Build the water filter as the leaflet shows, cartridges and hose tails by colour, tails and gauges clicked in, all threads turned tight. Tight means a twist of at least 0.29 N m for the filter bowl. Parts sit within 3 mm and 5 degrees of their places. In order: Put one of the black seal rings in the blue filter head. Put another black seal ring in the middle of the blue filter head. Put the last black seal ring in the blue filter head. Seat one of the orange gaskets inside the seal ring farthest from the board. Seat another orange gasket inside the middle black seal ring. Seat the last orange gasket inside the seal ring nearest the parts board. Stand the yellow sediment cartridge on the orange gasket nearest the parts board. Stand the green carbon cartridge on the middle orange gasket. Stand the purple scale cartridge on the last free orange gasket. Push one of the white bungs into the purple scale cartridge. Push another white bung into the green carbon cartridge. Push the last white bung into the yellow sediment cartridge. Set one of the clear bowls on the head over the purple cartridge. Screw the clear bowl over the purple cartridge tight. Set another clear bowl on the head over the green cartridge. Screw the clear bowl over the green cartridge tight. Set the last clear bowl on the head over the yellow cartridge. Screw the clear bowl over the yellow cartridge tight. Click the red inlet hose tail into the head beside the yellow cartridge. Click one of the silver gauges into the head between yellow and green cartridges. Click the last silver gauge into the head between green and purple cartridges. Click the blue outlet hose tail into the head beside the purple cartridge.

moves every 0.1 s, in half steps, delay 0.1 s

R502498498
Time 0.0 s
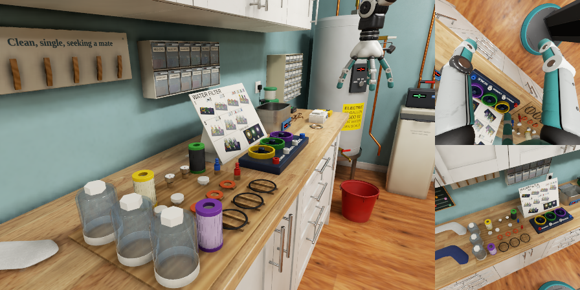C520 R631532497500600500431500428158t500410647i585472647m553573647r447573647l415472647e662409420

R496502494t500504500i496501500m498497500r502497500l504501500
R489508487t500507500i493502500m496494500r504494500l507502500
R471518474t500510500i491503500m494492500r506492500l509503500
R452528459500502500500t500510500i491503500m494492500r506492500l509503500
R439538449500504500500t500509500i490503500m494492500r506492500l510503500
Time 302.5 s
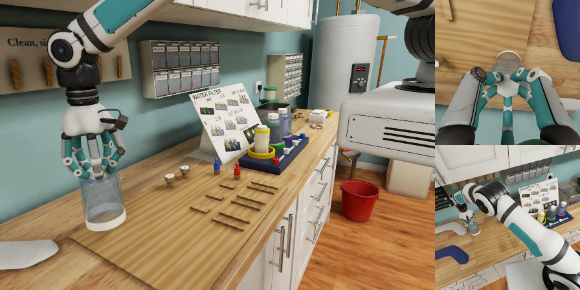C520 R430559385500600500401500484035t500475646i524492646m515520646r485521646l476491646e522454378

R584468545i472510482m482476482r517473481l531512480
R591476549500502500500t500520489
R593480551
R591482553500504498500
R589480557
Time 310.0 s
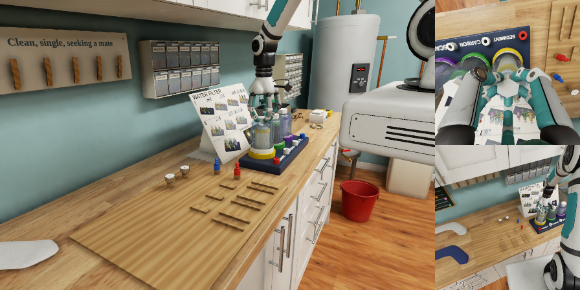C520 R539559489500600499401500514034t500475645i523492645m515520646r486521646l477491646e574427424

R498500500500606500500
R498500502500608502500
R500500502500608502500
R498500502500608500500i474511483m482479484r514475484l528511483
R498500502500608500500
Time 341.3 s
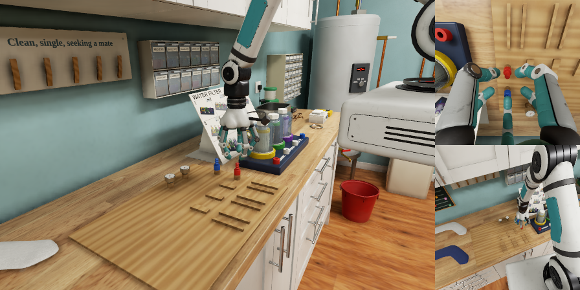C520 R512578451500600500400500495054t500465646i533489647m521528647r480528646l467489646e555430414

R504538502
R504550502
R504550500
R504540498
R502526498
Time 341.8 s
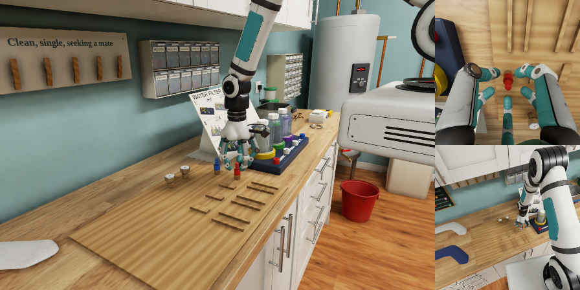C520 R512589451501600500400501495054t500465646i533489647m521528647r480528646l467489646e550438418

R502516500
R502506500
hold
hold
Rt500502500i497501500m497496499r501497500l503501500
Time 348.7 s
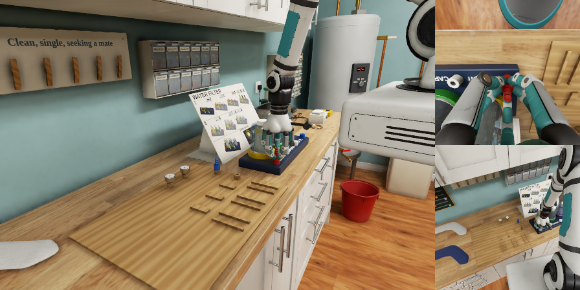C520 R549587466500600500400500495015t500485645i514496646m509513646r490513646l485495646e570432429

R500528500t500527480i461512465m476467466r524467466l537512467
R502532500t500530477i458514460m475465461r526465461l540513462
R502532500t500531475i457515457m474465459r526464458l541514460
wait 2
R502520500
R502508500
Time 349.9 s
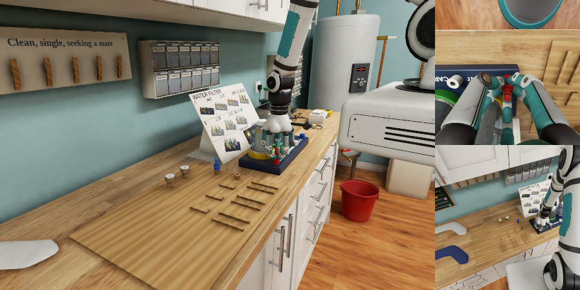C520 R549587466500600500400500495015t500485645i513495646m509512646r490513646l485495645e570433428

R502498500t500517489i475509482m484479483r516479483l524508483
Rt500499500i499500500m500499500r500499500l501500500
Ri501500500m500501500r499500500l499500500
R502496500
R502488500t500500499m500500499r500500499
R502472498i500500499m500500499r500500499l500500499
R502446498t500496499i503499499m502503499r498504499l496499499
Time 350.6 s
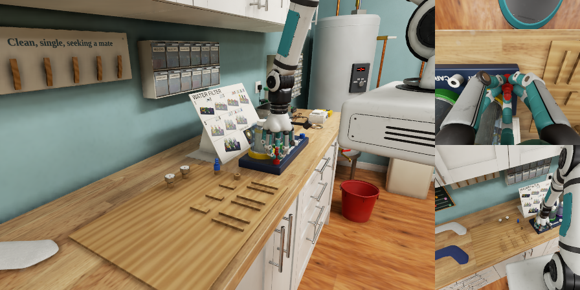C520 R549586467500600500400500495020t500483646i516494647m511514647r489515647l483494646e570432428

R500426498t500492501i509498499m504506500r496506500l493498500
R496424492t500493501i508498500
R487432485t500496501l496499501
R471452478
R456472470500502500500
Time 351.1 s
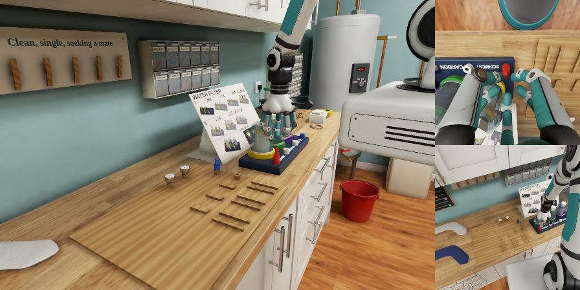C520 R547569465500600500400500495033t500475646i523492646m515519646r485520646l477492646e575421417

R434490466500504500500
R416502469500508500500l499500500
R407510477498510500500
R405514483498510502500
R402516489500510502500
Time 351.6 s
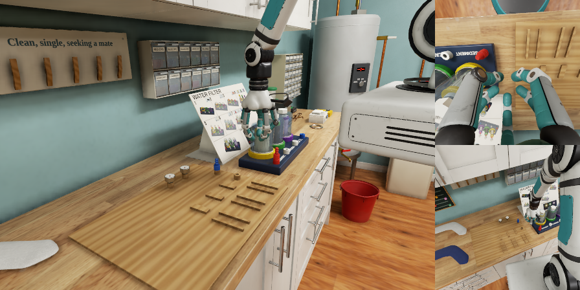C520 R527566458501600500400501500034t500475646i524492646m515520646r485520646l476492646e567422412

R402516493500510502500
R404518495500508502500
R404520497500506502500
R404520497500504502500
R404520499500504502500
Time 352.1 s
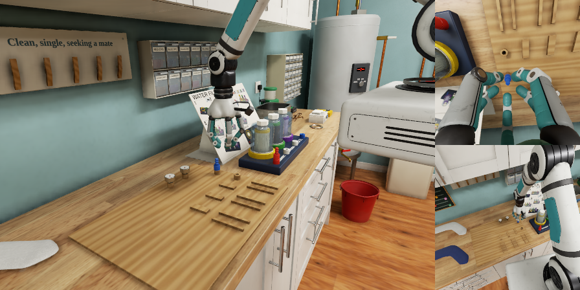C520 R500572456501600500400501508034t500475646i524492646m515520646r485520646l476492646e552432413

R408520499
R412518499
R426514500
R442512499
R462508500
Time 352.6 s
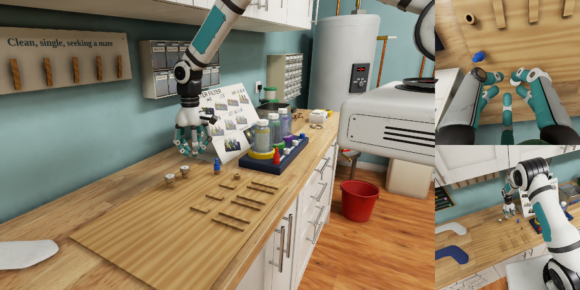C520 R474577455501600500401501510034t500475646i524492646m515520646r485520646l476492646e538447414

R478504501
hold
R500498500
hold
hold
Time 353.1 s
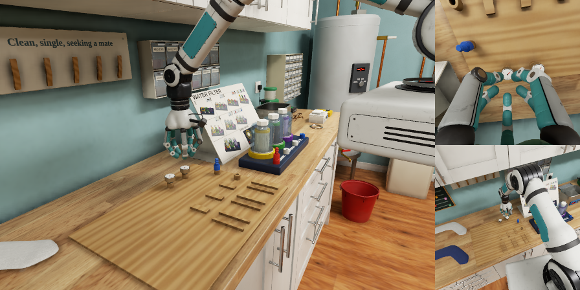C520 R468579455500600500401500510034t500475646i524492646m515520646r485520646l476492646e535451414

hold
hold
R506496500
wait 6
R502508500t500496500i504499500m502504500r498503500l496499500
R502520502t500493500i506498500m504506500r496506500l494498500
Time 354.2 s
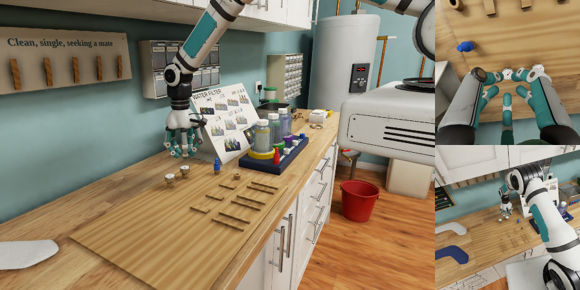C520 R468579455500600500401500510034t500475646i524492646m515520646r485520646l476492646e535451414

R502534502r497505500
R502544500
R502544500
R502538500i501500500
R504524500
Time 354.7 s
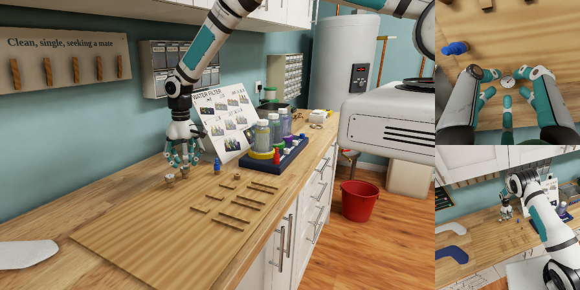C520 R468589456500600500401500510047t500468646i530490646m519526646r482526646l470490646e533458415

R504514500
hold
hold
hold
Rt500503500i497501500m498498500r502497500l503501500
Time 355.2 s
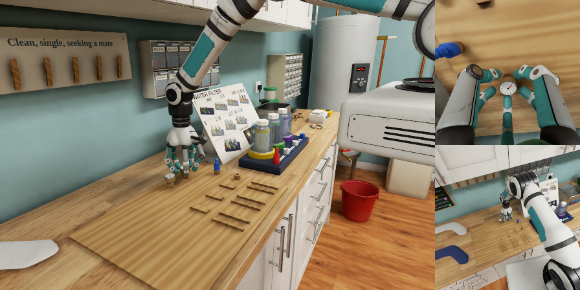C520 R468593456500600500401500510048t500468646i530490646m519526646r481526646l470490646e532460416

Rt500504500i496501500m497496500r503496500l504501500
Rt500504500
Rt500504500i496501500m497496500r503496500l504501500
Rt500504500i496502500m497496500r503496500l504501500
Rt500504500i496502500m497496500r503496500l504501500
Rt500504500i496502500m497496500r503496500l504501500
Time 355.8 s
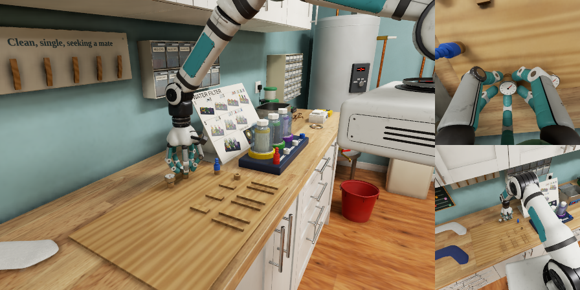C520 R468593456500600500401500510035t500474646i525492646m515521647r485520647l475492646e532460416

Rt500504500i495501500m497496500r503496500l504501500
Rt500499500i500499500m500500499r500500499l504501500
Rt500506497i491503496m495492495r506492495l508503496
Rt500520489i474509483m483477483r517477482l525508484
Rt500531479i460513467m475466468r525466467l538513468
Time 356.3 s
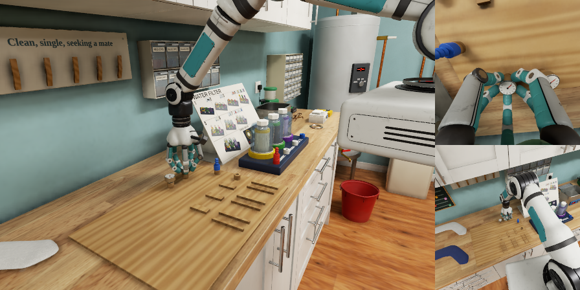C520 R468593456500600500401500510030t500476647i523493647m514518646r487518646l479493647e532460416

R502490500t500533475i457514461m473464462r526464461l541514462
R502478500t500533476i458514462r526464462l541514463
R508458500t500532477l540513464
R514436501i459513463m475464463
R534426504
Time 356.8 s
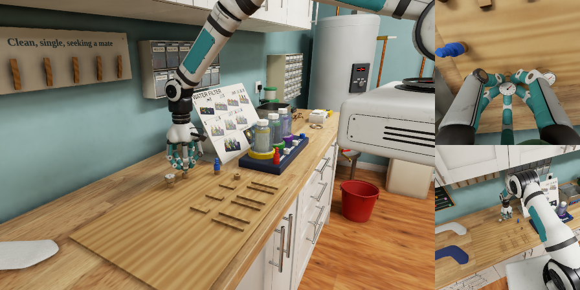C520 R468588456500600500401500510026t500479645i520494645m512517645r488516646l480494645e533457415

R560428507
R580436510
R592448511500498498500
R599458513
R603462514500496500500
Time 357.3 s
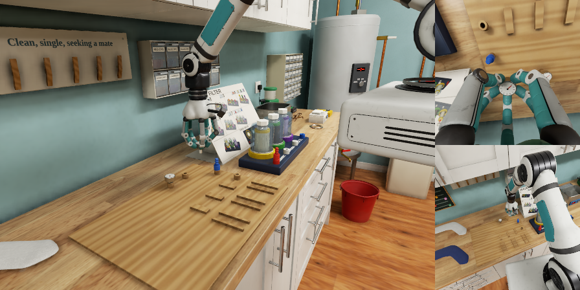C520 R485571458500600500400500509026t500479645i520494645m512517645r488516646l480494645e545438413

R603466516500496500500
R603470516498496498500
R603472516498494498500
R605474518500494500500
R607478520500494500500
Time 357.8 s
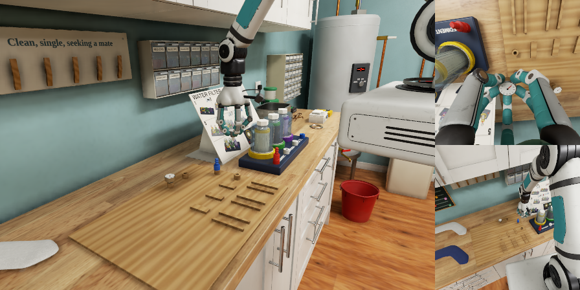C520 R513562462500600500400500505026t500479645i520494645m512517645r488516646l480494645e562425412

R605480522500494498500
R605484524500494498500
R605488526500492498500
R605496530500492498500
R602502534500494498500
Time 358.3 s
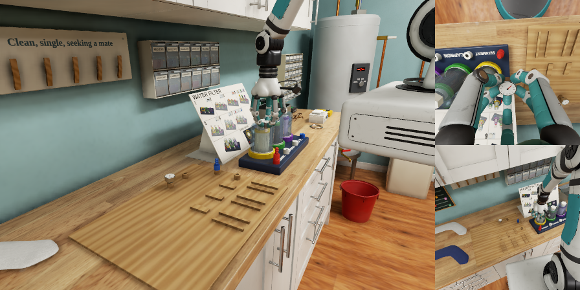C520 R541558468500600500400500499026t500479645i520494645m512517645r488516646l480494645e577418412

R594512541500496500500
R582524544502496500500
R559538549
R533550552500498498500
R511556549
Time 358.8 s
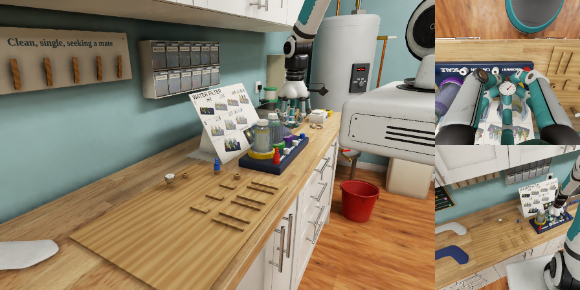C520 R564563479499600500400499495026t500479645i520494645m512517645r488516646l480494645e585420420

R496554544
R490542532
R491526518
R494512508r527465462l540513463
hold
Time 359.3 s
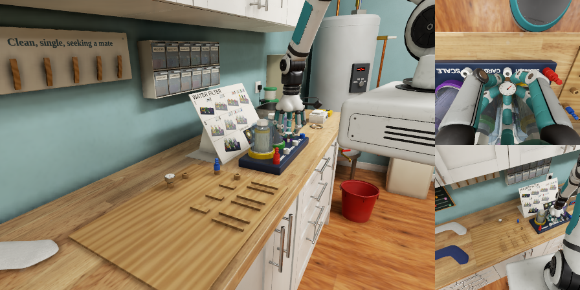C520 R564576490500600499400500494026t500479645i520494645m512517645r488516646l480494645e582431433

hold
hold
hold
hold
R500498498
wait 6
R500512498
R500526498
